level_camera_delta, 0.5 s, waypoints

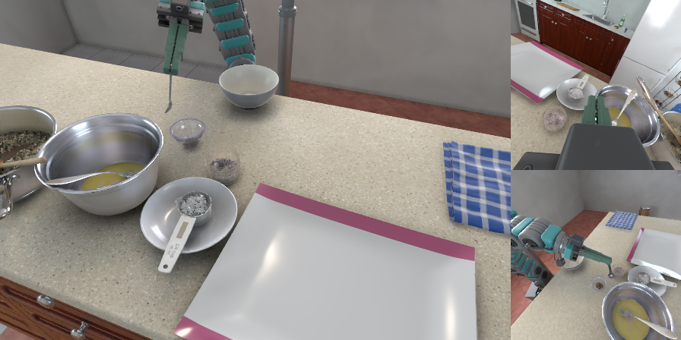R -148 280 547, -7 41 -91, -98 -19 -1, 2. Camera 1402, -1 70 72, 100 1 0

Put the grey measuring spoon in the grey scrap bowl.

R608543628531464547498
